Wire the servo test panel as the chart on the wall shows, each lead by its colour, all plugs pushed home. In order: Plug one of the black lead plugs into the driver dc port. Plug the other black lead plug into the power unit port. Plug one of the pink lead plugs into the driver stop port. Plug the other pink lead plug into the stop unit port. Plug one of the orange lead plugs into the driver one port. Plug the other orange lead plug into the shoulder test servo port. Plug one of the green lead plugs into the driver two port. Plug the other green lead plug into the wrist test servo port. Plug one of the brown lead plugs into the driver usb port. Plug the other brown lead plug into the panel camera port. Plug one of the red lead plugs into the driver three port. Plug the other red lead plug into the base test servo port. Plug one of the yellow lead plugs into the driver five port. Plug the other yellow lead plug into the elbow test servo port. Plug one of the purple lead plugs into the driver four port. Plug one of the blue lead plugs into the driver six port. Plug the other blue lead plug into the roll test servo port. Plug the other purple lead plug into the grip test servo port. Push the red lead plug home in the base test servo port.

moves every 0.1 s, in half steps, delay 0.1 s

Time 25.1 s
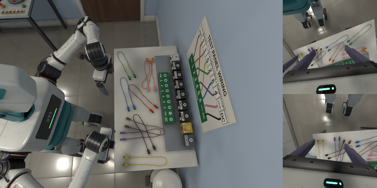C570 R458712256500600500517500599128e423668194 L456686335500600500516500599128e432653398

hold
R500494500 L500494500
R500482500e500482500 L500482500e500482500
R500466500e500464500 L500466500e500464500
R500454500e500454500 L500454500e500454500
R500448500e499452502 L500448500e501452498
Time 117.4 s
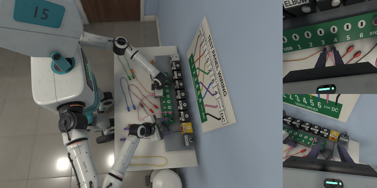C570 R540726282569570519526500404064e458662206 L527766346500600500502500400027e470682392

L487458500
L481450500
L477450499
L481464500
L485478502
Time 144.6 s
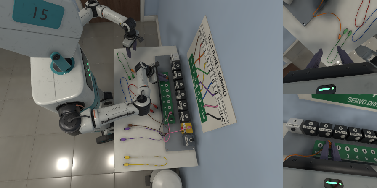C570 R547753372572569504505500400011e499677301 L484736417500600500451500413065e425680463

R498500499
R498498499
hold
hold
R498498499500500500514
R498498499500500500513e501492503
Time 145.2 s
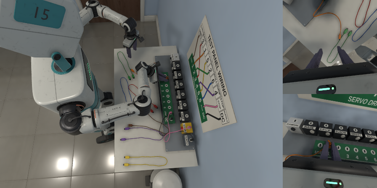C570 R548753372571571504505500400011e499676300 L484736417500600500451500413065e425680463

hold
hold
R496494499
R492488500
R482474498 L497504495500502500468
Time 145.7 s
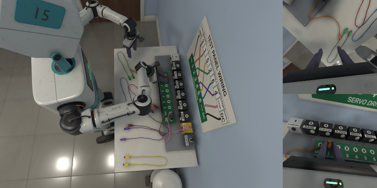C570 R547752372571571504505500400024e500675300 L484736417500600500451500413065e425680463

R469460499 L495512488500506500500
R459446496 L491526474500514500500
R454438492 L487542460500520500500
R457440476500498500540 L486550452500524500500
R466450456498494499540 L484552449500526500500
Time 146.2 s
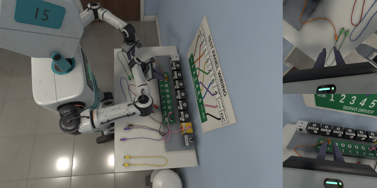C570 R537739370571570505506501400024e501668298 L482743411500600500441500419033e426683461

R475462433497490501540e513462431 L486544456500522500500
R480472416499488502540e511464405 L491532470500514500500
R484480409500488500525e506472395 L495518484500508500500
R485484407497486501500e497478390
R486480410500486500500e487474387
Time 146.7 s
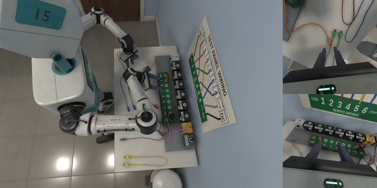C570 R530730350570571512517500401065e504659277 L479751402500600500430500429033e429689458

R484484411500488500500 L498502499
R487484429498490499500
R492490451497494501500
R496496474
R499500489500500500500
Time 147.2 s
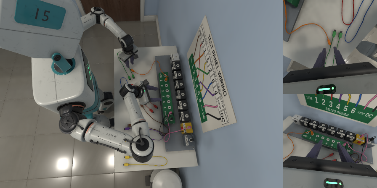C570 R527726331568571519526500404065e499655250 L479752402500600500430500429033e429689458

hold
hold
R500500500
L501510498500496500497
L502528494500486500500
L502546492500480500500
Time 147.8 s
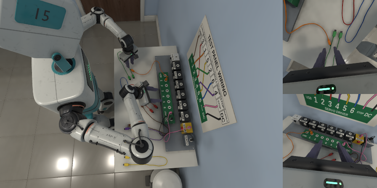C570 R527726331568571519526500404065e498655249 L479752402500600500431500428033e429689458

L502556494500478500500
L503552497501484498500
L501538498
L501520498
L500508500
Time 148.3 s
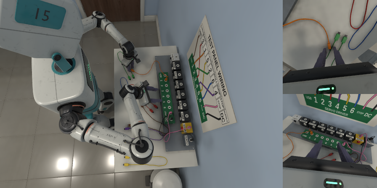C570 R527726331568571519526500403065e498655249 L480765401500600500442500419030e429695456

hold
hold
hold
L500498500500498500470
hold
L500500500
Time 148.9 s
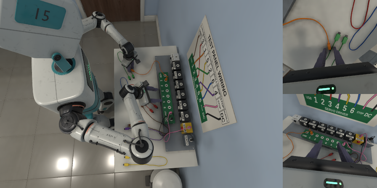C570 R527726331568571519526500403065e498655249 L479766401500600500442500418030e429695456

hold
hold
hold
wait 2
R496500513499490502500 L501490498498502499500
R489502528501476504500 L503478499496504501500
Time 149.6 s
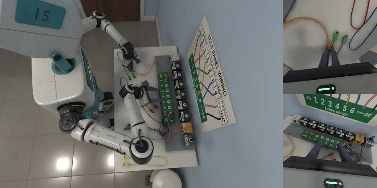C570 R527726331568571519527500404065e498655249 L479766400500600500442500418011e428695456

R483502549503460505500e491492482 L508466496485510500500
R475504568503446505500e491490481 L511460491476516497500
R469504578505438504500e491494481 L517458486464524495500
R467502580508436502500e493496483 L520458483454532492500
R467500580511434499500e496498492 L524458482452532487500
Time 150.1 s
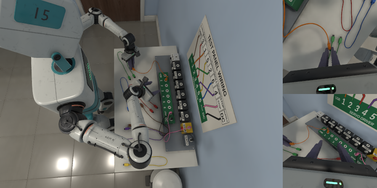C570 R520727347550572548567504426065e496653245 L483756398501598478430485430011e424691459

R465498579514434496500e500496500 L524460482450530485500
R464500577517436493500e506492514 L529464482451530483500
R465498577520438489500e512486535 L535470482450530478500
R466496575523440488500 L539476483451528474500
R468498568523446488500 L541480481452524472500
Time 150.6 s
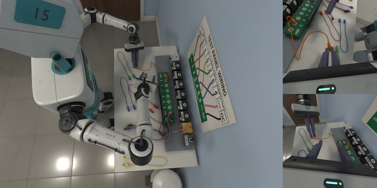C570 R511727369515561578597505477065e498651248 L491746393503576436410474464011e417692462

R474498550519460491500 L541482481453522471500
R482498532514474494500 L543480484453520469500
R491498514507486498500 L542480486453518469500
L538482487457514470500
R500500500500500500500 L528486490468508475500
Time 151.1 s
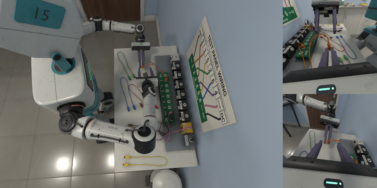C570 R506726379495550587600500506065e501650259 L502740389505539408401491491011e423703453

L519490493480504483500
R500500500 L508496496492502493500
L503500499
L499500502500500500500
hold
